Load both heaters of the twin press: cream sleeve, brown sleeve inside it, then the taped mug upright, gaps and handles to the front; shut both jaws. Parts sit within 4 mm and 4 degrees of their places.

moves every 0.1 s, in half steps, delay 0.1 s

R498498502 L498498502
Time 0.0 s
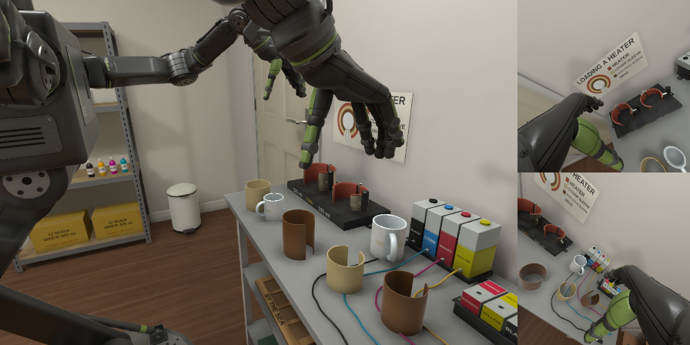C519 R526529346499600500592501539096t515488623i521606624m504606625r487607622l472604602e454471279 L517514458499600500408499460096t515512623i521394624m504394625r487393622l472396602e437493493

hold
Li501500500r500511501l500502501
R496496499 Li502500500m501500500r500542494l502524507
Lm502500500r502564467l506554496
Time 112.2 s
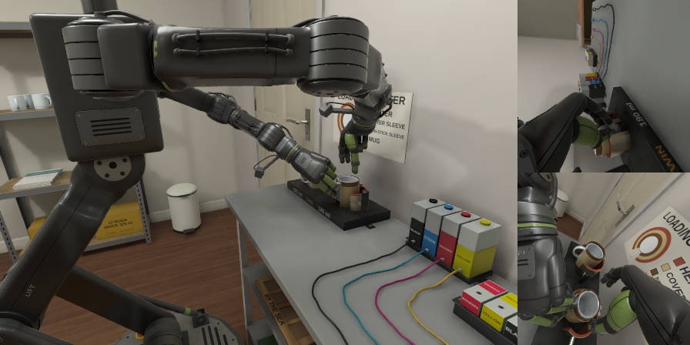C519 R560563440504600502500498600072t515503625i524590626m506590626r490540566l479539559e522496353 L546580436569569524467500594003t515463624i525446625m506445625r490458556l478458551e464528508

R496494500 L498508500
L498504500
hold
hold
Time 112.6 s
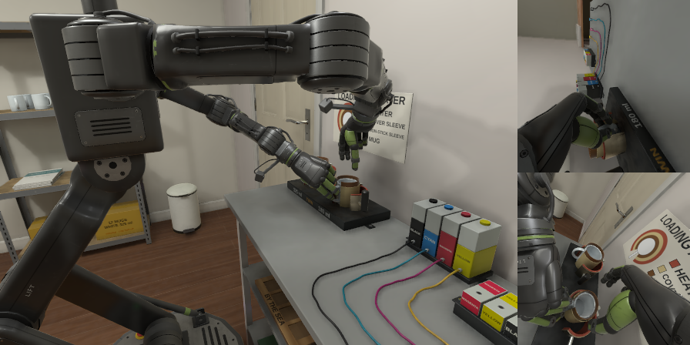C519 R560561440504600502500498600072t515503625i524590626m506590626r490540566l479539559e522496353 L546582436569569524467500594002t515463624i524446625m506445625r490458556l478458551e464529507

Lt501492497i498505498m500504498
Lt500501500i500501500m500501500
Lt500502500i500498500m500498500
Lt500503500i501495500m500495500
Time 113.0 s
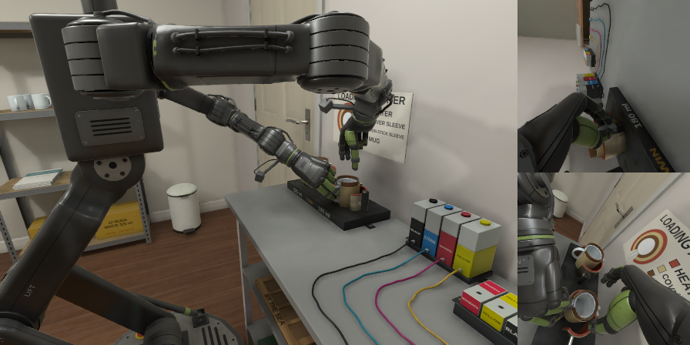C519 R560561440504600502500498600072t515503625i524590626m506590626r490540566l479539559e522496353 L546582436569569524467500594004t515464624i524445625m506445625r490458556l478458551e464529507

Lt500509500i502486500m500489500r500501502l500501501
Lt500514500i500484500m500485500r501503503l501502505
Lt500511500i499488500r500501506l500501504
Lt500505500i498495500m500494500l501502504
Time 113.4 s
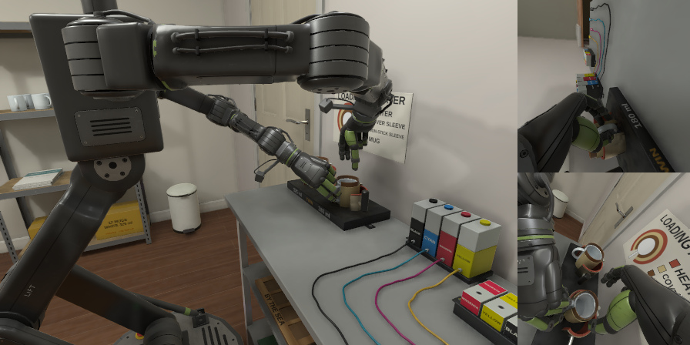C519 R560561440504600502500498600072t515503625i524590626m506590626r490540566l479539559e522496353 L546582436569569524467500594024t515473625i526434626m506435625r490459558l478460552e464529507

Lr500501503l500501504
Lr500500502l501501504
Lr500500502
Lr500499503
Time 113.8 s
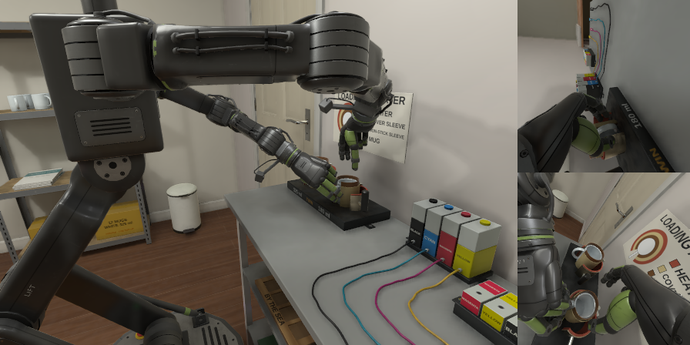C519 R560561440504600502500498600072t515503625i524590626m506590626r490540566l479539559e522496353 L546582436569569524467500594034t515478625i524428626m506429625r490461563l479461558e464529507

Lr500500502
Lr500500502l500500501
hold
R498496494t500487499i500512499m500513499 Lt500501500i500499500m500499500
R499496484i500511500m500513500
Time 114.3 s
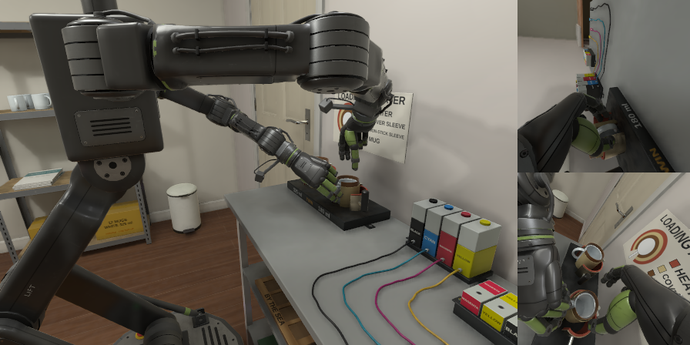C519 R560561440504600502500498600073t515503625i524591626m506591626r490540566l479539559e522496353 L546582436569569524467500594034t515478625i524428626m506429625r490460566l479461560e464529507

R500492466i500508500 L494494500e504492502
R501490444498500502500i500503500 L486486497
R505486422 L474470492
R506484406e484492431 L465448488
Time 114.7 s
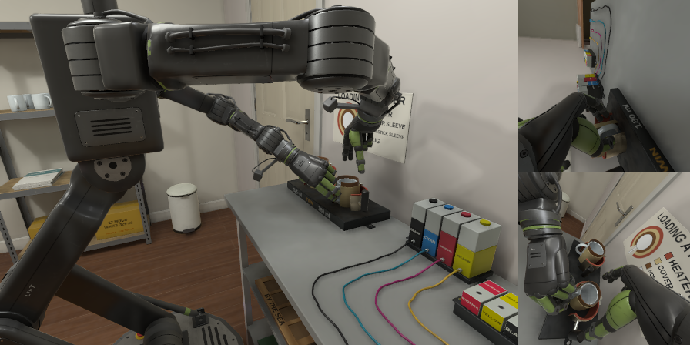C519 R560560431503600501500499600096t515490624i524603625m506603626r490540566l479539559e521495346 L544581436569569524467500594036t515478625i524428626m506428625r490460566l479461560e464528508

R504484396500500502500 L475434486498494504500
R504484396 L497426484495484512500
R506486396498500502500 L521434479489470523500
R506484396498500502500e471496440 L542456474480454535500
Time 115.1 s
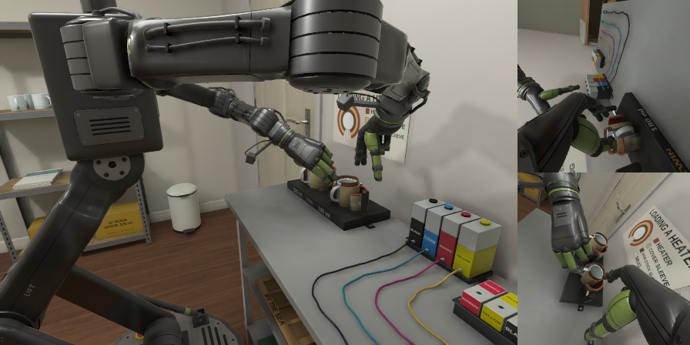C519 R562557408502600501500499600096t515490624i524602626m506603626r490540566l479539559e516494330 L541567432562573527459500591036t515479625i524428626m506428625r490460566l479461560e466523509

R506486394498500504500e469494444 L552478471474446541500
R506484396e469494448 L554488471470444538500
R504484404498500502500 L552494475466444534500
R501484418 L549496477462442528500e526498427
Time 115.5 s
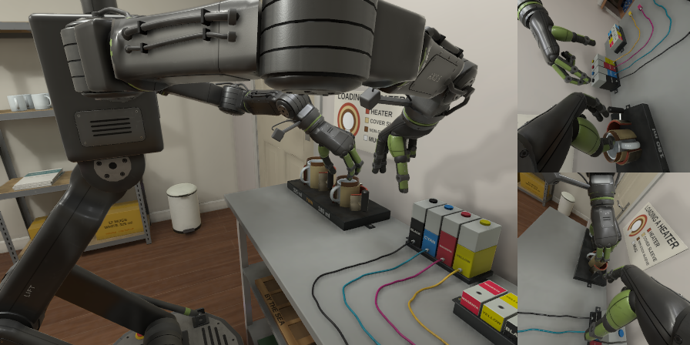C519 R564554385501600500501500600096t515490624i524602626m506603626r490540566l479539559e509493316 L552563426526592528426500567036t515479625i524428626m506428625r490460566l479461560e477519494

R502488438t500502501i500500499m500499500 L547506479461446524500e522490437
R500492460 L543514481463450518500e519480451
R499496480498500502500 L533518486469460512500e514480465
R498496494 L518518493482478505500e507492478
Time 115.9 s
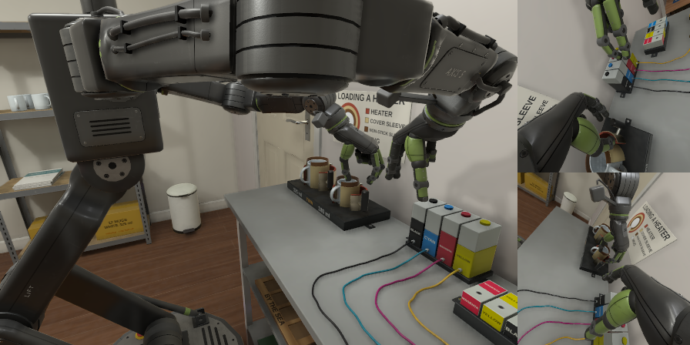C519 R564552372500600500501500600094t515491624i523599626m506603626r490540566l479539559e504493310 L561566420502600506406500533036t515478625i524427626m506428625r490460566l479461560e482517480

L506512498492490500500e503498490
L498506502
hold
hold
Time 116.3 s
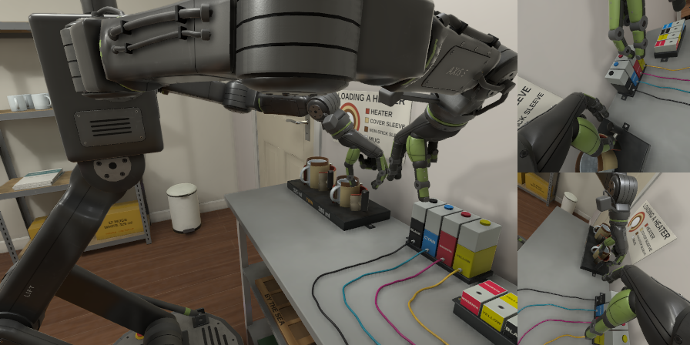C519 R564552372499600499501501600093t515492624i523598627m506602626r490540566l479539559e504493310 L563568419500600500403500526036t515479625i524427626m506428625r490460566l479461560e483516478

hold
L498510498500500502500
L498520496
L490526499498504500500
L480526507498510500500
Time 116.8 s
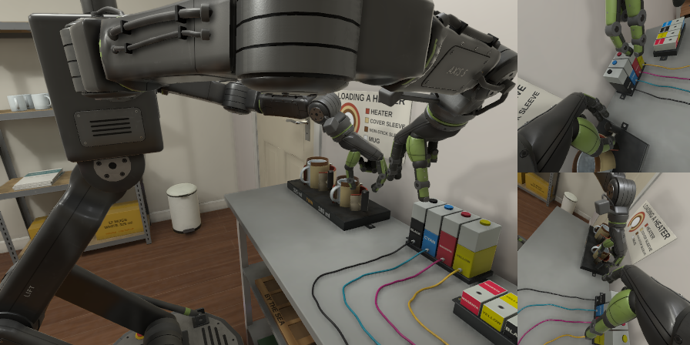C519 R565552372499600499501501600093t515492624i523598627m506602626r490540566l479539559e504493310 L563571419499600500403499526036t515479625i524427626m506428625r490460566l479461560e483517477

L467516514500522500500
L459502520500538498500
L458496526500546498500
L462498528500546500500
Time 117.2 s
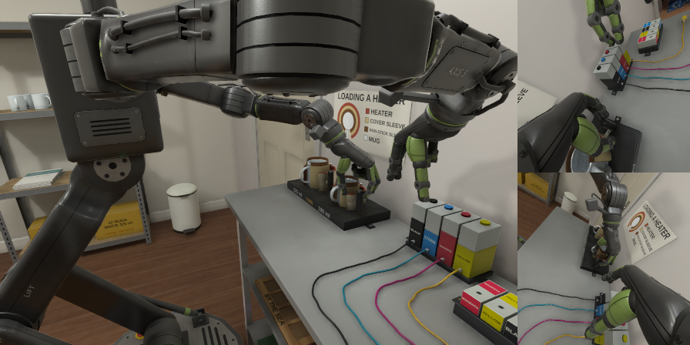C519 R565552372499600499501501600093t515492624i523598627m506602626r490540566l479539559e504493310 L557575421500600500409500542036t515479625i524427626m506427625r490460566l479461560e480520484

L473498522500536502500
L483498513500524500500
L490498505500512500500
L494498504
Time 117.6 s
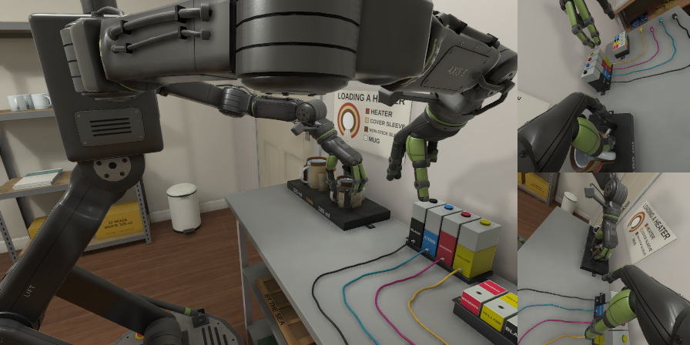C519 R565552372499600499501501600093t515492624i523598627m506602626r490540566l479539559e504493310 L551574425500600500424500565037t515479625i524427626m506426625r490460566l479461560e477521492

Lm501503500
Lm501504500
Lm501505499
L502498496500496500500
L507492490500494502500m500506499
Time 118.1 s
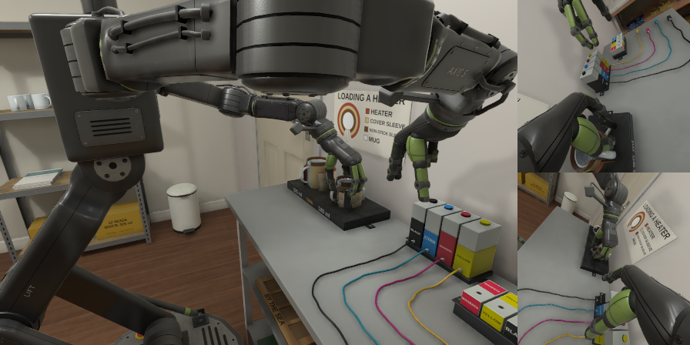C519 R565552372499600499501501600093t515492624i523598627m506602626r490540566l479539559e504493310 L551574426500600500425500566038t515479625i524427626m506425626r490460566l479461560e477521492

L507472490500494502500m500505499
L502450496e510472499
L499438512500494498500m500499500e507466514
L496440530500488500500m500497501e500468526
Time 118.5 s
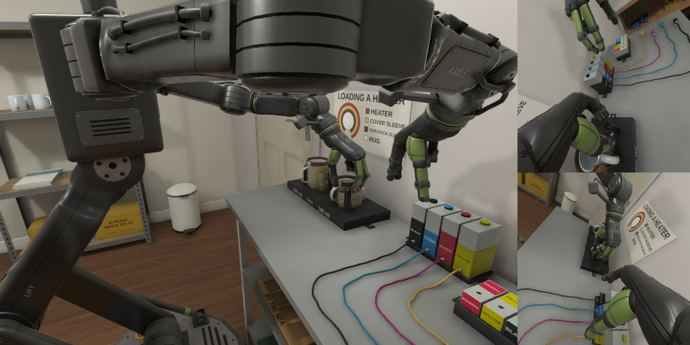C519 R565552372499600499501501600093t515492624i523598627m506602626r490540566l479539559e504493310 L553569424499600500423499563035t515479625i524427626m507431625r490460566l479461560e478518491

L492458560500478500500
L491478586500468500500m500498500
L488494595500464500500
L488502593500466500500
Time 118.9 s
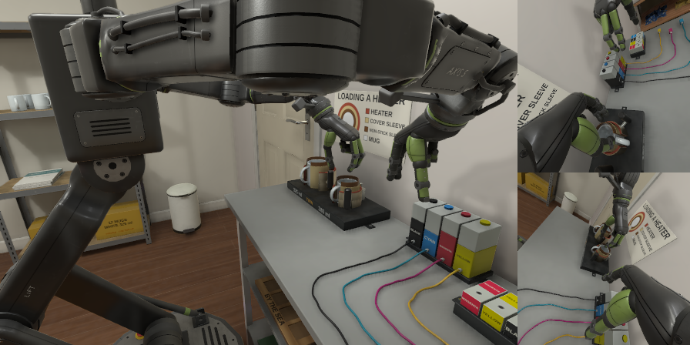C519 R564552372499600499501501600093t515492624i523598627m506602626r490540566l479539559e504493310 L552560436499600500413500550036t515479625i524427626m507428626r490460566l479461560e475513501

L489508580500470500500
L490514564500476500500e476500533
L494516540500486500500e487502517
L497514518500494500500
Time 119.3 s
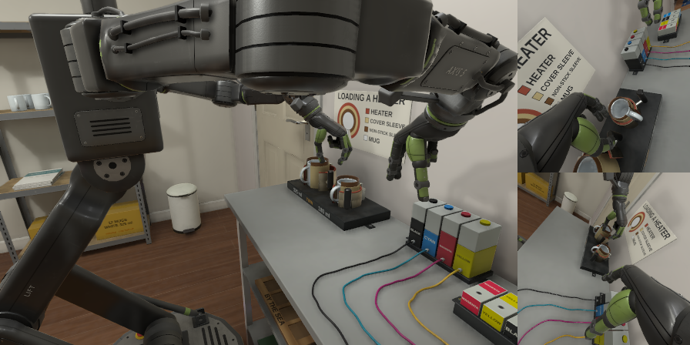C519 R564552372499600499501501600093t515492624i523598627m506602626r490540566l479539559e504493310 L550562453500600499404500529036t515479625i524427626m507427625r490460566l479461560e469514511

L498510506
hold
L496498502
hold
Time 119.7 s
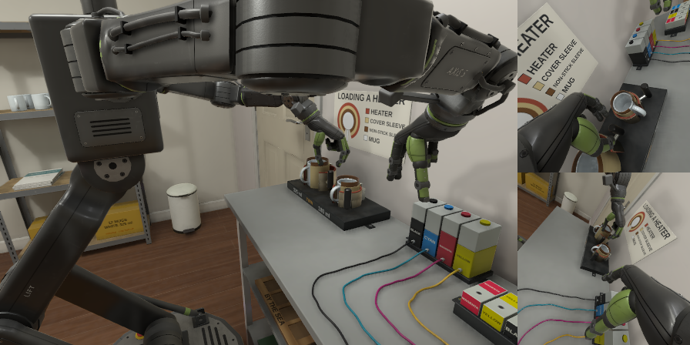C519 R565552372499600499501501600093t515492624i523598627m506602626r490540566l479539559e504493310 L550565455499600499404500527036t515479625i524427626m507427625r490460566l479461560e468515512

L498500500500498500500
L500508500
L500520500502498500500
L500532500502496498500
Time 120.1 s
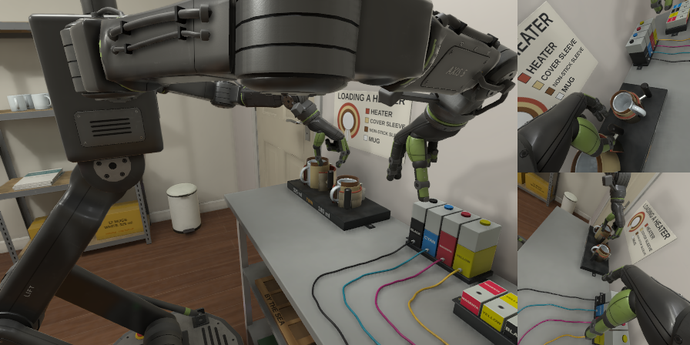C519 R564552372499600499501501600093t515492624i523598627m506602626r490540566l479539559e504493310 L550566455499600499403500526036t515479625i524427626m507427625r490460566l479461560e468515512

L498538500502498498500
L482528505502508500500
L465514512500518500500
L459504520500530498500
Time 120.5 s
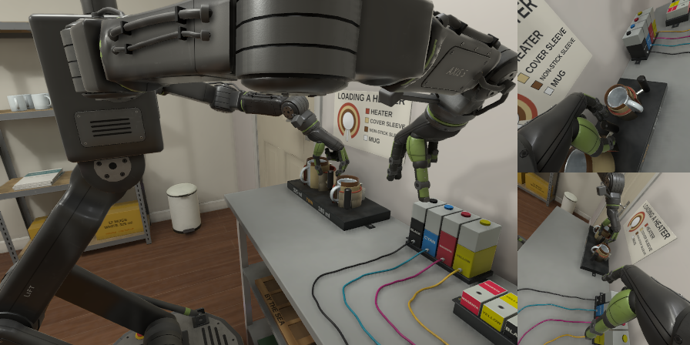C519 R565552372499600499501501600093t515492624i523598627m506602626r490540566l479539559e504493310 L549573456500600501404499527036t515479625i524427626m507427625r490460566l479461560e467519511

L457500523500540500500
L460498526500542500500
L469498524500540500500
L477498519500530500500
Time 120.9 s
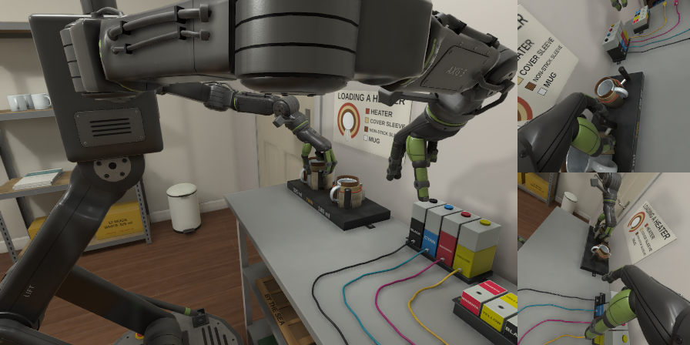C519 R564552372499600499501501600093t515492624i523598627m506602626r490540566l479539559e504493310 L540574460500600501414500551037t515479625i524427626m507427625r490460566l479461560e460518519

L485496513500520500500
L492498508500510500500
hold
Li500502500m500503500
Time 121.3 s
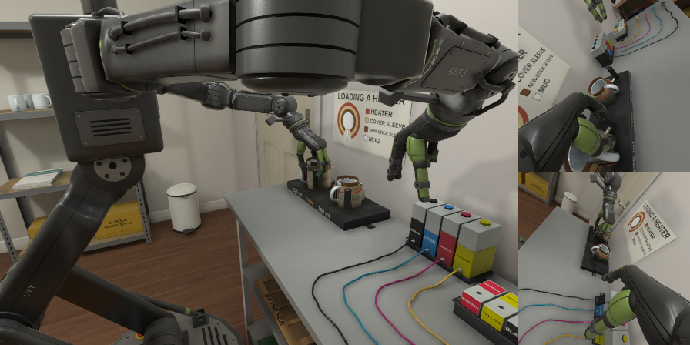C519 R565552372499600499501501600093t515492624i523598627m506602626r490540566l479539559e504493310 L537573463501600501424500565038t515479625i524426626m507425626r490460566l479461560e457517522

Li500503500
L496498502t500506500i500497500m499498500
L502498496498498502500t500518500i499483499m499484499
L507492490t500529500i500468498m499468498
L509474488498496502500t500525499i499473498m500472498e517484491
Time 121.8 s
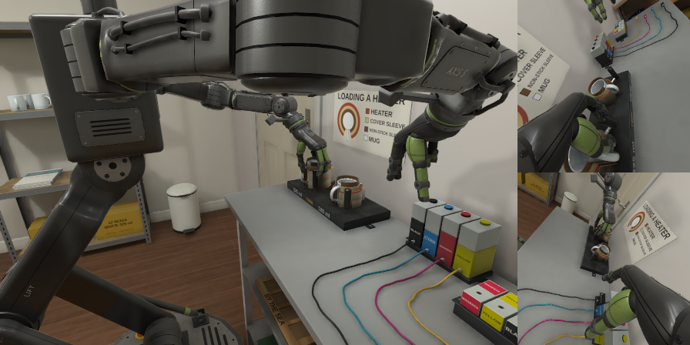C519 R564552372499600499501501600093t515492624i523598627m506602626r490540566l479539559e504493310 L537573463500600500424500564049t515485625i524421626m506421626r490460566l479461560e458517521

L502454494i500487498m501486499
L484442503i500499500
L463440514
L445442521m500501501
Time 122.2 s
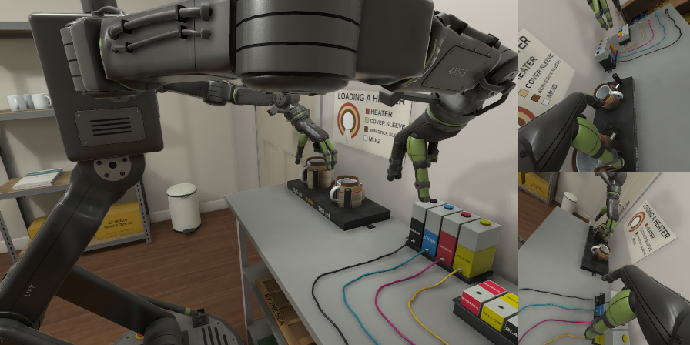C519 R565552372499600499501501600093t515492624i523598627m506602626r490540566l479539559e504493310 L537565461499600499422500563096t515509624i524395624m506395625r490460566l479461560e459513522

L435446522
L432448524i500501500
L435450522
L439454520
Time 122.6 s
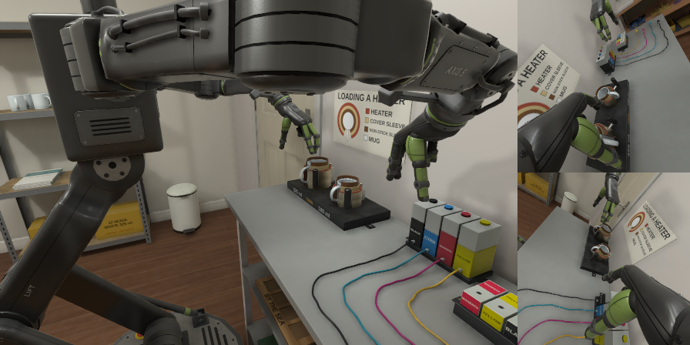C519 R564552372499600499501501600093t515492624i523598627m506602626r490540566l479539559e504493310 L524554466500600499422500563096t515510624i524396625m506396625r490460566l479461560e449508531

L447460519
L463470514
L477482509e485482509
L488492503e496486504
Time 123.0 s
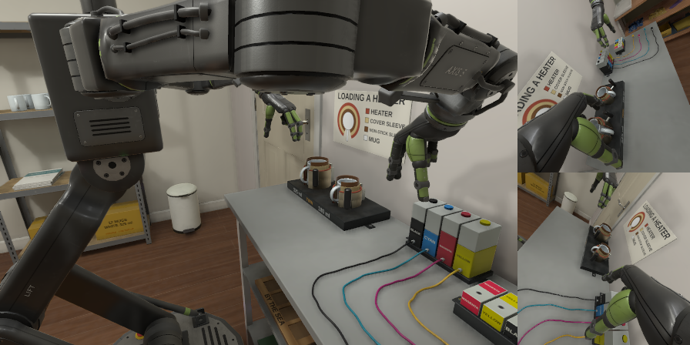C519 R564552372499600499501501600093t515492624i523598627m506602626r490540566l479539559e504493310 L513545469500600499422500563096t515510624i524397625m506396626r490460566l479461560e440504536

Le500498500
hold
hold
L498498502
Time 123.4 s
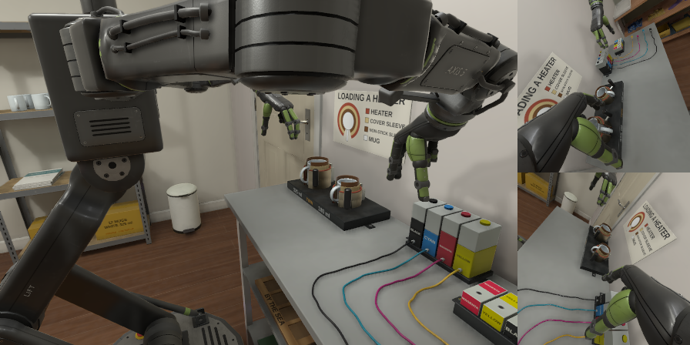C519 R565552372499600499501501600093t515492624i523598627m506602626r490540566l479539559e504493310 L512544470499600499422500563096t515510624i524397625m506396626r490460566l479461560e439502537

hold
hold
hold
hold
